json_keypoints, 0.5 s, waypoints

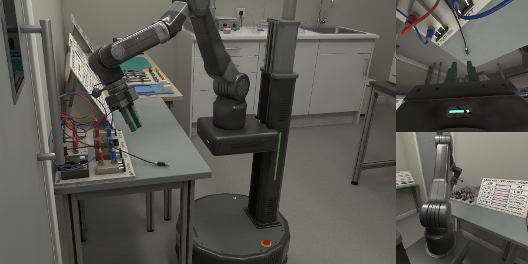R 507 329 136, -38 26 -89, -57 -82 1, 23. Base. Camera 650 1490 590, -27 -89 -38, -96 28 4
{"arm": {"points": [552.7, 297.9, 242.9, 519.5, 347.1, 136.4, 494.6, 311.5, 136.6]}, "base": [0.0, 0.0, 0.000]}

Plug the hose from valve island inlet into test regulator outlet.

{"arm": {"points": [546.2, 292.1, 145.8, 477.8, 352.9, 65.2, 457.2, 314.7, 65.6]}, "base": [0.0, 0.1, 0.000]}
